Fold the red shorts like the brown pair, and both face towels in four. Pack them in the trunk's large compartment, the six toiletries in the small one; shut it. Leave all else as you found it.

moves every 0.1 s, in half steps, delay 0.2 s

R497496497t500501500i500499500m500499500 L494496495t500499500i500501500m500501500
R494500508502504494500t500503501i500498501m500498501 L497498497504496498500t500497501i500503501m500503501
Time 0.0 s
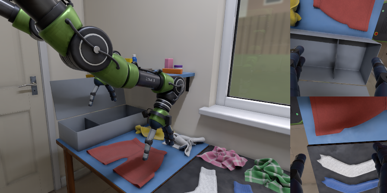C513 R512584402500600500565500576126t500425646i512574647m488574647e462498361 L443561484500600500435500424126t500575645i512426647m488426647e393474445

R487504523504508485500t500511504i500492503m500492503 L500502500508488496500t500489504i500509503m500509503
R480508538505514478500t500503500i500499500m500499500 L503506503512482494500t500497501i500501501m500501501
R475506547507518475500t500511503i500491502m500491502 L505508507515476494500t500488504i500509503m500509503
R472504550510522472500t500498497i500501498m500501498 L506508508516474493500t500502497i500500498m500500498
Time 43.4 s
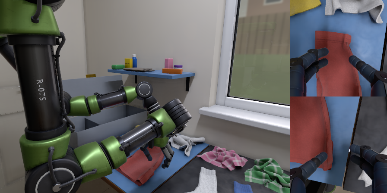C513 R511597404510596527590502457043t500469645i512529647m488530647e450562335 L513594445509596528571514431039t500529645i512472647m488472647e414549420

R486488533505460468500t500500501i500499500m500499500 L423478515503516500500
R485490534505458468500t500504499i500496499m500496499 L421478515503516500500
R485492537505458468500t500499500i500501500m500501500 L419478514503518500500
R484494539502458468500t500501500i500500501m500500501 L416478514504518498500
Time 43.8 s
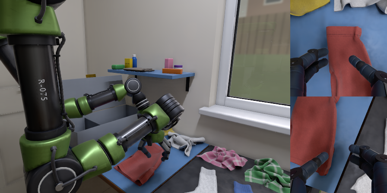C513 R510595410520592534597486480040t500471645i512528646m488528646e450562335 L501590447513595528564514424039t500529645i512472647m488472647e402554419

R484496541499458466500i500501501m500501501 L415480513505518497500
R482498545495460465500t500504500i500497500m500497500 L413480512508516496500
R481500546492460465500t500499500i500499500m500499500 L410482512509516495500t500499500i500501500m500501500
R479502548492460465500t500500501i500499500m500499500 L412482511511516496500
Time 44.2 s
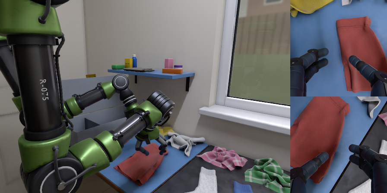C513 R508594416528587540595469502038t500472645i512528647m488528647e450562335 L488587449517594529556515419039t500529645i512472647m488472647e392558417

R477504548491462467500t500499500 L412482511512516494500
R475504550491462467500 L410482509512516494500
R475506550491464467500t500502500i500499500m500499500 L410484509509514495500t500499500i500501500m500501500
R475506550491464467500t500501500 L411486508509514495500
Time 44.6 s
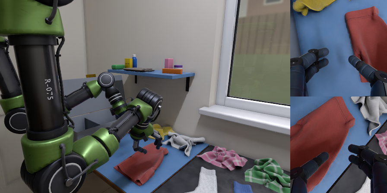C513 R504594424535583543585453522037t500472645i512527647m488527647e451562336 L474584451523592533549518415038t500528645i512473647m488473647e380561413

R475508550491464470500 L414486508509514495500
R474508548493466471500i500499500m500499500 L418486506509514495500
R474510548491468472500t500501500 L421488505511514496500
R475512547493470474500i500499500m500499500 L424490505508512496500
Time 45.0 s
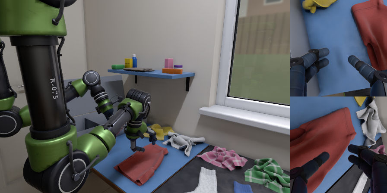C513 R501596432540579547570441540036t500473645i512526647m488526647e452562338 L461582452529589536543521412036t500527645i512474647m488474647e368562408

R477510541493472477500 L431490503508510496500
R485508529495480483500 L450492501
R490502515 L472496500503504500500
hold
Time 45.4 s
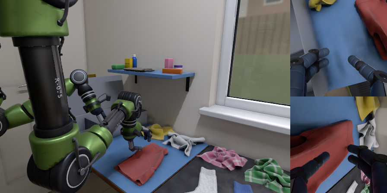C513 R497597439543575550554434552034t500474645i512525647m488525647e453562341 L450580452533587537538524411036t500527645i512474647m488474647e359561402

hold
hold
hold
hold
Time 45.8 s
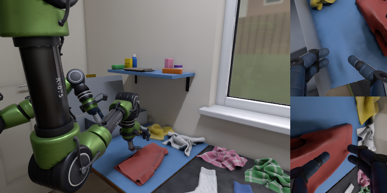C513 R497598439543574551552433553034t500474645i512525647m488525647e453562341 L449580452533587538537525411036t500527645i512474647m488474647e359561402

R500500497
hold
R501500496
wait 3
R498498499 L500498497
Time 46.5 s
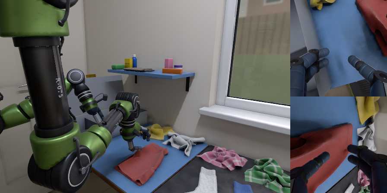C513 R497598439543574551552433553034t500474645i512525647m488525647e453562341 L449580452533587538537525411036t500527645i512474647m488474647e359561402

R498488499e500490500 L500488497e498490499
R500474500e500474500 L500474497e498474499
R500454500e502456501 L498454499e500456500
R498438499e500446503 L498438499e502446501
R498430499e500442503 L498430499e503442503
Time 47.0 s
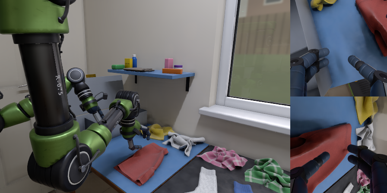C513 R497595439543574551552433553034t500474645i512525647m488525647e453559341 L449577452533587538538525411036t500527645i512474647m488474647e359558402

R498430499e500442503 L498430499e503442503
R498436499e502442501 L498436499e502442501
R498446499e498442499 L498446499e498442499
R498462499e500452497 L498462499e495450496
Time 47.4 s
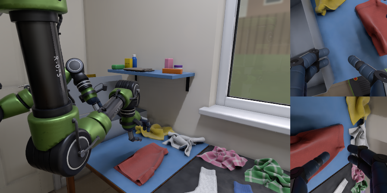C513 R497585439543574551552433553034t500474645i512525647m488525647e453552341 L449568452533587538538525411036t500527645i512474647m488474647e359551402

hold
hold
hold
hold
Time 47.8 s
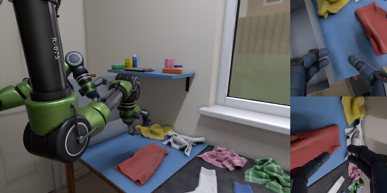C513 R497580439543574551552433553034t500474645i512525647m488525647e453543341 L449562452533587538537525411036t500527645i512474647m488474647e359543402

B501500500
B510500500
B524500500
R503502503 L503502503 B536500500
B540500501
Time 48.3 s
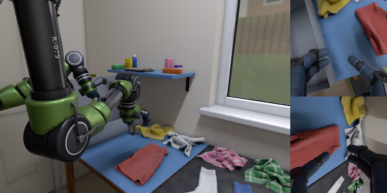C513 R497579440543574551552433553034t500474645i512525647m488525647e453543342 L449562453533587538538525411036t500527645i512474647m488474647e359543403

B536500501
B523500500
hold
hold
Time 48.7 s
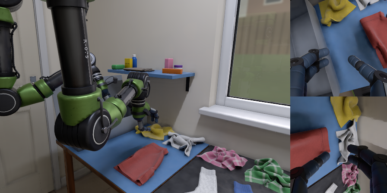C513 R510580454543575551553434553034t500474645i512525647m488525647e465543355 L461563467532587537538524411036t500527645i512474647m488474647e371543416

hold
hold
L508504509500500500500
hold
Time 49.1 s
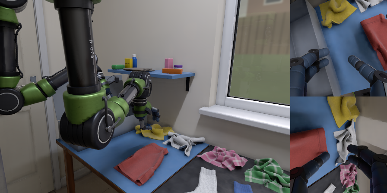C513 R508579452543574551552433553034t500474645i512525647m488525647e464543354 L459561465533586538538525411036t500527645i512474647m488474647e370543415

hold
hold
hold
hold
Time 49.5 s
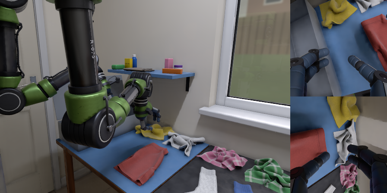C513 R509580454543575551553434553034t500474645i512525647m488525647e465543355 L461562467533587538538525411036t500527645i512474647m488474647e371543416

hold
hold
R507518508493500505500
R511536512488500511500
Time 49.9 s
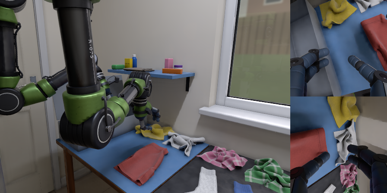C513 R509579453543574551552433553034t500474645i512525647m488525647e465543355 L460562466533586538538525411036t500527645i512474647m488474647e370543415

R515552517482500516500
R518560519479500519500
R519564521475500521500
R518564519474500523500
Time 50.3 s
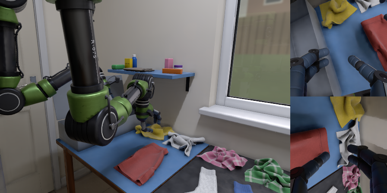C513 R510585455539580546556440557034t500474645i512525647m488525647e468543361 L461562466533586538538525411036t500527645i512474647m488474647e370543415

R516560515473500524500
R511556512471500526500
R510550510470502527500
R509546508470500527500
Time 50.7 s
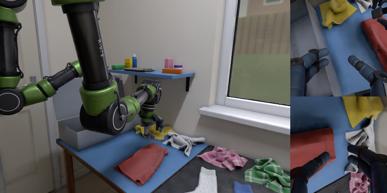C513 R513596458529590534562456565034t500474645i512525647m488525647e473540373 L461562466533587538538525411036t500527645i512474647m488474647e370543415

R507542508470500527500
R506540505470500527500
R505538504471500526500
R503536503471500526500
